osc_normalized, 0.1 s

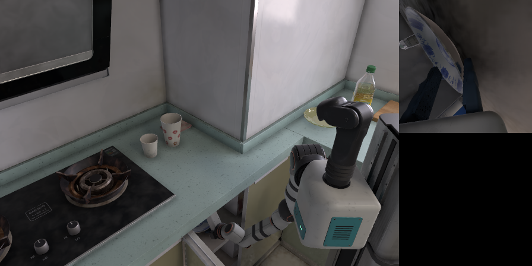R 384 -355 423, 52 -58 -63, -42 47 -77, 45. Camera 394 638 1620, 2 -83 -55, -100 -2 -1

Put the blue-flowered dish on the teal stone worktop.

[0.000, 0.000, 0.000, 0.000, 0.000, 0.000, 0.07]
